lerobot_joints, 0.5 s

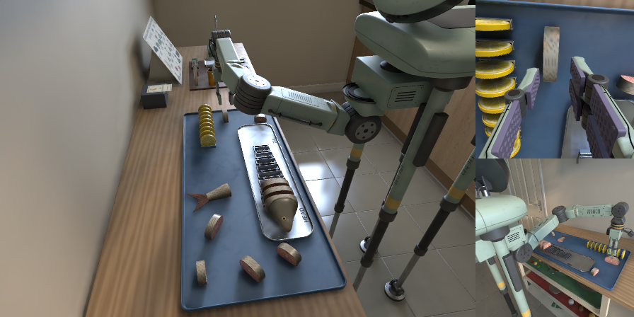R joints -2 108 84 87 71 97 0, 619 -377 103, -1 1 -100, -100 -6 1, 34. Torso joints 564. Base. Camera 708 758 700, -9 -77 -63, -99 14 -2
{"j1.pos": -1.8, "j2.pos": 108.2, "j3.pos": 84.4, "j4.pos": 86.6, "j5.pos": 71.4, "j6.pos": 96.8, "j7.pos": 0.0, "grip.pos": 28, "t1.pos": 563.7, "forward.pos": 0.0, "left.pos": 0.0, "turn_left.pos": 0.0}

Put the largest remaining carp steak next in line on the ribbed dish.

{"j1.pos": 0.6, "j2.pos": 107.9, "j3.pos": 85.0, "j4.pos": 83.8, "j5.pos": 72.7, "j6.pos": 96.7, "j7.pos": 3.5, "grip.pos": 28, "t1.pos": 563.7, "forward.pos": 0.0, "left.pos": 0.0, "turn_left.pos": 0.0}
